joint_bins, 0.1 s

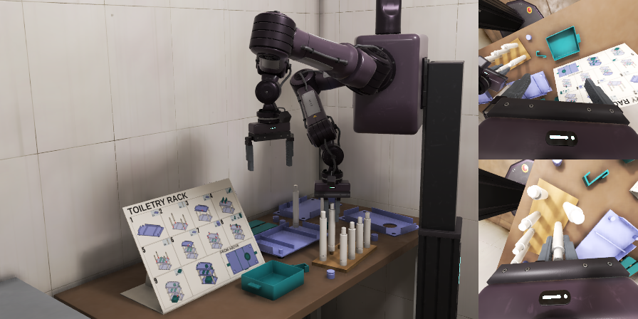R joints 79 5 -125 117 -61 -26 -89, 219 -21 136, 0 0 -100, 96 30 0, 21. L joints 122 55 -120 135 -75 10 122, 344 203 352, -1 0 -100, 71 71 -1, 110. Torso joints 874. Base. Camera -183 1642 685, 39 -90 -20, -92 -39 -3

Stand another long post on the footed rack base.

133 131 132 130 126 134 127 1 128 128 128 128 128 128 128 255 128 128 128 128
